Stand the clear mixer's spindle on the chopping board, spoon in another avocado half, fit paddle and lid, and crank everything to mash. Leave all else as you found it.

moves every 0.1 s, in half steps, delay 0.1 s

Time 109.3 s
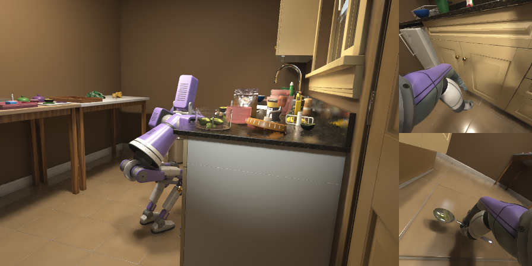C511 R490764652500596474441479422000t514540623i521550625m504550624r487549621e510652676 L507592811524591465417500445015t515474624i515432625m506457574r490460566e425593850

Rt502508497i500495498
Rm500498499 B498503494
Rt502509497i499495498 B495507483
B492512469
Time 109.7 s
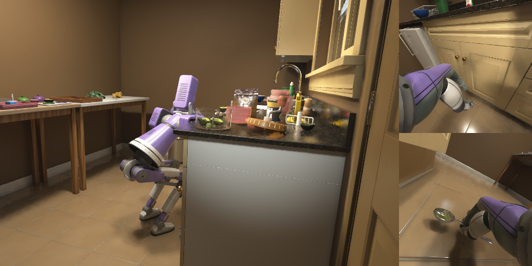C511 R488764652500596474440479423000t515541623i521550625m504550624r487549621e509652676 L507592810523591465416500446015t515474624i515432625m506457574r490460566e425593850

B490517457
B487521446
B485525438
B483528430
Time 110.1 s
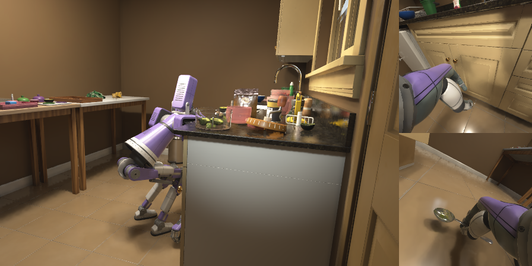C511 R472764648496596474431479431000t515541623i521551625m504549624r487549621e498652670 L511592802518591462410500457015t515474624i515432625m506457574r490460566e434593853

B482531424
B481532421
B482532420
B482532420
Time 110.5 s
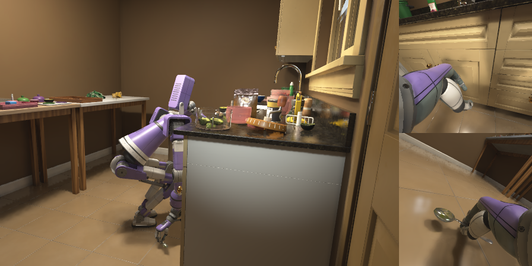C511 R443764646491596475417479448000t515542623i521551625m504549624r487549621e474652662 L515592788510591459402500478015t515474624i515432625m506457574r490460566e451593854

B483530425
B483528429
B485525438
B487522445
